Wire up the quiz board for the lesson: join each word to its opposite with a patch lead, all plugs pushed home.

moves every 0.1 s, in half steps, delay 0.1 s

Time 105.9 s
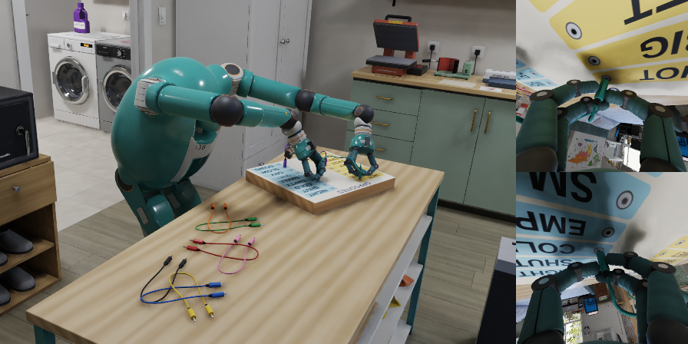C521 R564664670556582489544482588001t500488629i512513631m488499626e484598620 L601662678495579439596521519000t500512630i512488633m488502626e556621770

Rt500495500i500507499m500519503 Lt500505500m500480504
Ri500504499m500520504 Li500497499m500478505
Ri500499499m500513503 Li500501499m500482503
Ri500497500m500503502 Lm500495502
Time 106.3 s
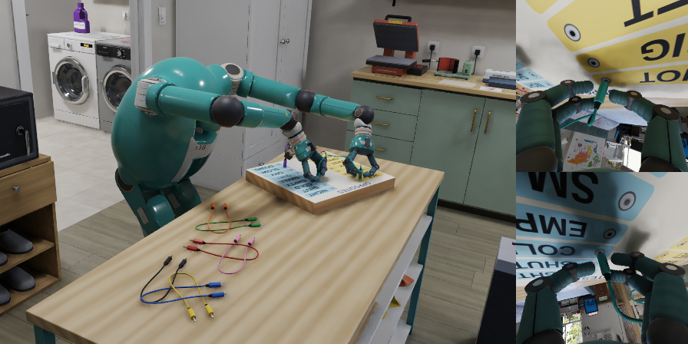C521 R564665670555583489544482588018t500482629i512520631m488515629e484598620 L601663678495579439596521519018t500518630i512481632m488485629e556621770

Rm500497501 Lm500503500
Lm500506500
R500500500499500504500 L502498500504500499500
R500496500503500510500 L502496500510500497500
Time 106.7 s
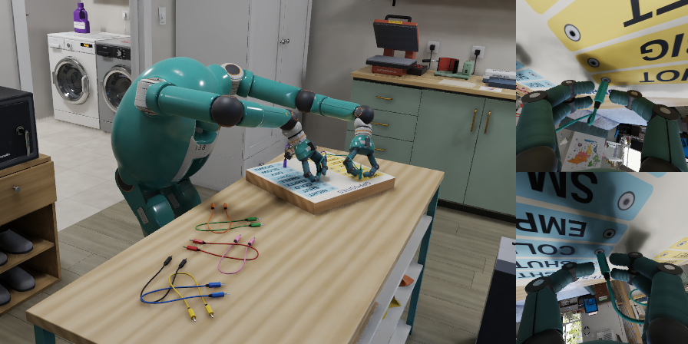C521 R564665670555583489544482588019t500482629i512517631m488518631e484598620 L601663678495579439596521519019t500518630i512483631m488481631e556621771

R500492500504500519500 L500494500517500494500
R498492500505498527500 L500492502525500491500
R498490500506498533500 L500488500532500488500
R498488498507498539500 L502488500536500487500
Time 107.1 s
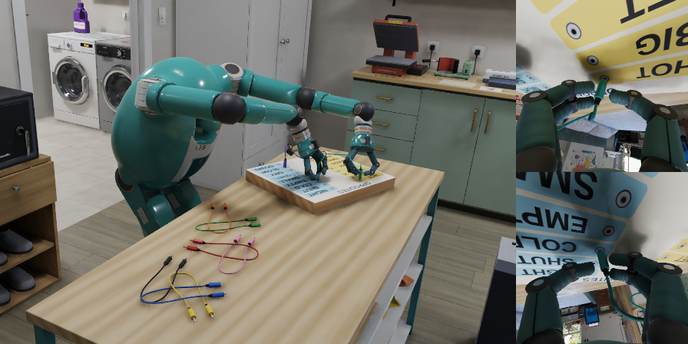C521 R563664670544589491545486588018t500482629i512517631m488517631e486596623 L601662679499586450597514522018t500518630i512483631m488483630e556617767

R498488500507498539500e523490537 L502488500536500487500
R500488500507498535500 L502488502532500486500
R498490500506498531500 L500490502528500488500e498466457
R498492500505498525500 L500492500525500491500
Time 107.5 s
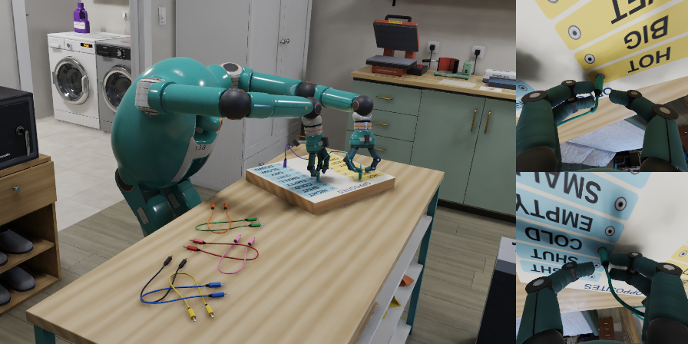C521 R562661670518598497547495588018t500482629i512517631m488517631e490595630 L602660679508596473597499523018t500518630i512483631m488483630e556610757

R500494500504498519500 L500492500521500493500
R500496500502500516500 L500494500515500494500
R500498500501500510500 L502496502508500497500
L500498500504500499500
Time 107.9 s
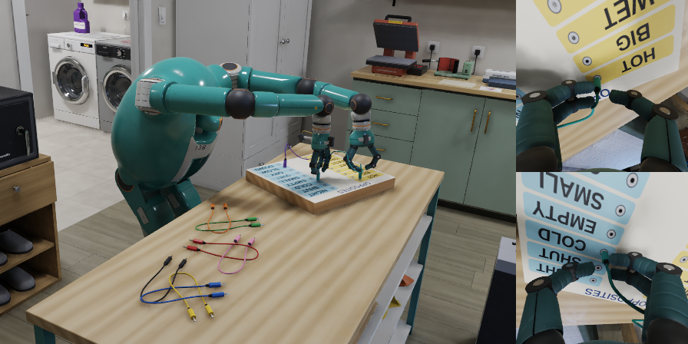C521 R562660670502600500546499589018t500482629i512517631m488517631e494596636 L602658680514598488597489523018t500518630i512483631m488483631e555605750

hold
R500500500500500500500
R500500500
hold
hold
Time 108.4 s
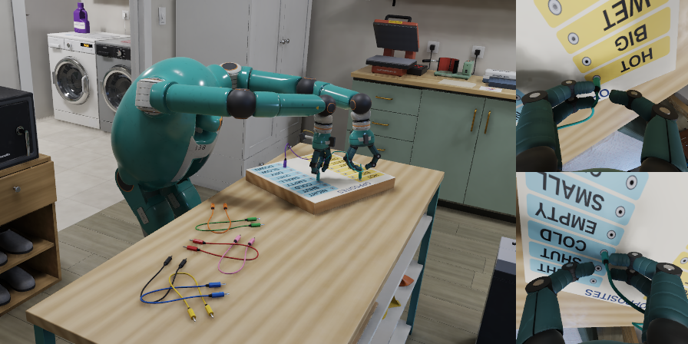C521 R562660670500600500546500589018t500482629i512517631m488517631e494596637 L602658680514599490597488522018t500518630i512483631m488483631e554604749

Rt500503500i500496500m500496500 L500504500t500497500i500505500m500504500
Rt500504500i500495500m500495500 L498506500t500496500m500505500
R500502500i500495500m500495500 L498504498500500502500i500505500m500505500
Rt500504500i500495500m500495500 L500502500t500496500i500506500m500505500
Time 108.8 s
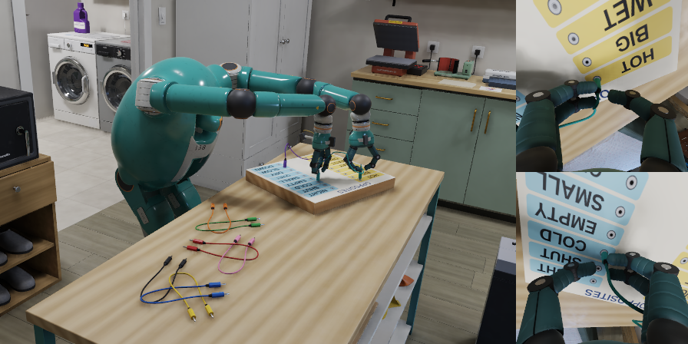C521 R562660670500600500546500589012t500485629i512514631m488513631e494596637 L602659680514599490597488522012t500515630i512486631m488486631e554605749

R500504500t500503500i500495500m500495500 L500504500t500496500i500506500m500505500
R500506502t500503500i500495500m500495500 L500506500i500506500m500505500
R500508502t500504500i500495500m500495500 L500508500t500496500i500506500m500505500
R500508500t500504500i500495500m500495500 L500508500t500496500i500506500m500505500
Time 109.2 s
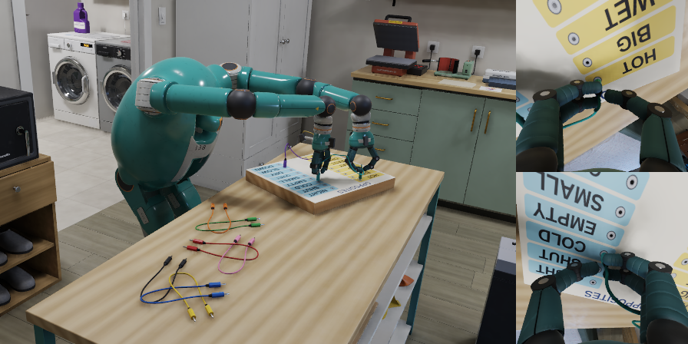C521 R562661670500600500546500589003t500488629i512508631m488508631e494596637 L602659680513599490597489522002t500511630i512493631m488492631e554605749

R500510500t500504500i500495500m500495500 L500512498t500496500i500506500m500505500
R500512500t500504500i500495500m500495500 L500520498t500500499m500505500
Rt500500499i500499500m500499500 L502528500m500505500
Rt500502498i500498499m500498499 L502534500502500500500t500497498i500502498m500501499
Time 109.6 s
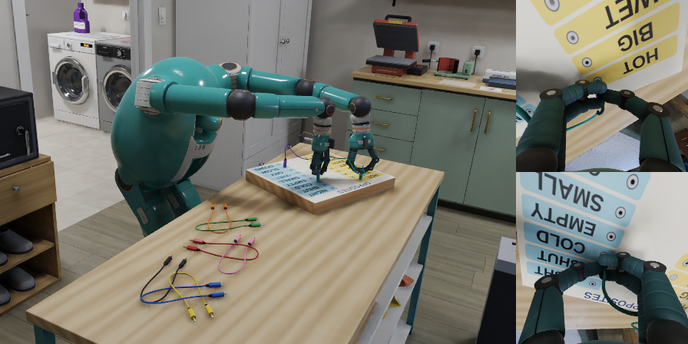C521 R562661670501600500546500589000t500492629i512503630m488503630e494597637 L602661679514598489597489523000t500510630i512499631m488498630e554606748

Rt500503498i500498499m500498499 L502536498t500495498
L503536496i500501499
R503510496 L502536498t500496500
R504512497
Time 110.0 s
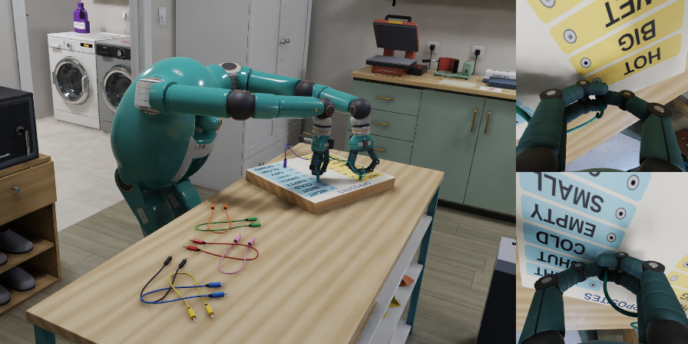C521 R561662671501600500546500589000t500492628i512502629m488501629e494597637 L602662679514598489597488523000t500509627i512499628m488500625e554607747

R504512497 L499534504
R502514498 L495526505
R502514498
R502516498
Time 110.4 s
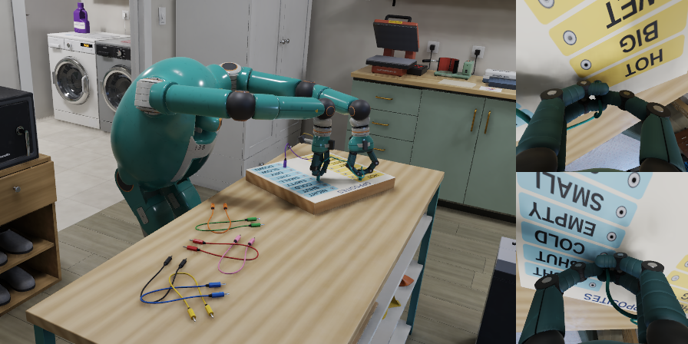C521 R562662670501600500546500589000t500493628i512500628m488500629e494598637 L602663679515598489597488523000t500508627i512500628m488500626e554608748

R502522498 L500518502t500496499i500502500m500499503
R503528496t500503499 L500510500
R501532496t500502500 L500502500t500495498m500500502
R501536496 L500496500
